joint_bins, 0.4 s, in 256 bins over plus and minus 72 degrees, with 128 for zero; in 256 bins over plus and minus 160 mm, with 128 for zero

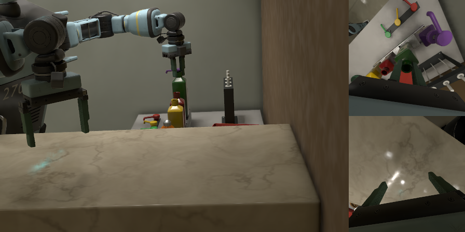R joints 125 54 -89 75 -85 103 -128, 552 -420 359, 0 1 -100, -50 -86 0, 110. L joints 117 98 -94 94 89 -91 145, 339 640 241, 1 0 -100, 51 86 1, 25. Torso joints 449. Base. Camera 1243 -1279 705, -42 86 -29, 91 42 -7

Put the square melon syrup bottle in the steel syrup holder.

128 128 128 128 128 128 128 255 129 128 126 128 128 129 129 45 128 128 128 128
